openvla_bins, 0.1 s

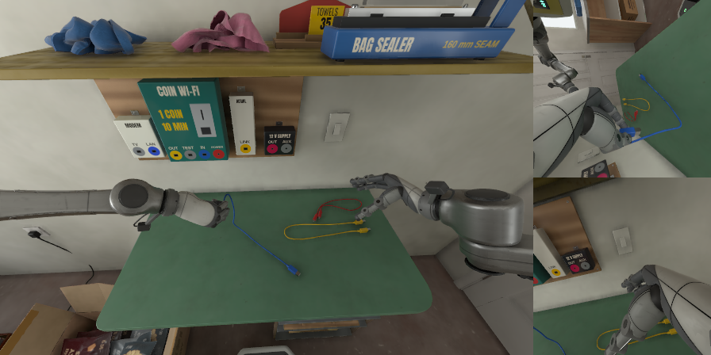R 249 54 517, -71 35 60, 28 -64 71, 104, tips 9 -10 133, 25 112 135, 6 113 135, -11 113 131. L -132 93 571, 35 -6 94, -86 -42 29, 1, tips 16 -38 135, 18 -61 136, 7 -49 67, -11 -47 60. Base. Head -3 42. Camera 671, 0 -74 -67

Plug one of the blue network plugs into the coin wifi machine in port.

128 128 128 128 128 128 255 128 128 128 128 128 128 128 128 128 128 128 128 122 121 129 145 129 139 1 128 128 128 128 128 128 128 128 128 128 128 128 128 128 128 128 128
